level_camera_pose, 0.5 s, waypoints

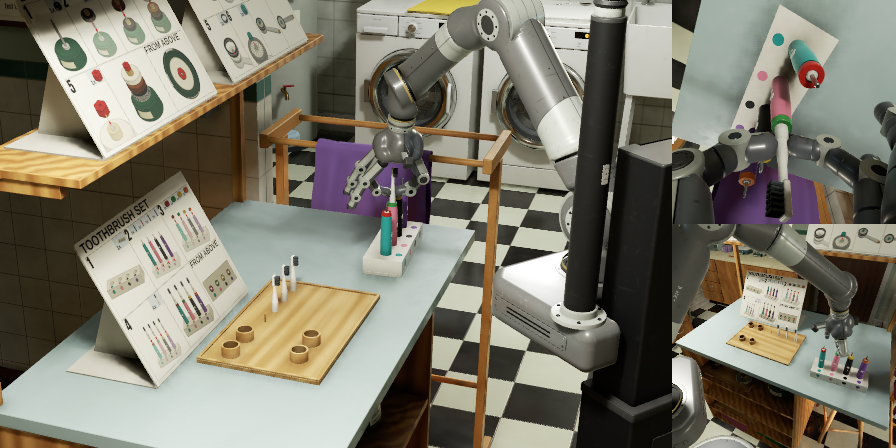R 130 858 2252, -8 98 19, -99 -5 -14, 6, tips 0 -18 157, 30 95 176, 0 12 159, -30 95 176. Camera 1867, 0 38 92, 100 0 0
R533715813492598519401495486006t500500500i500500500m500500500r500500500

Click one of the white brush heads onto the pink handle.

R533714812493598518401495487000t500512494m500480488
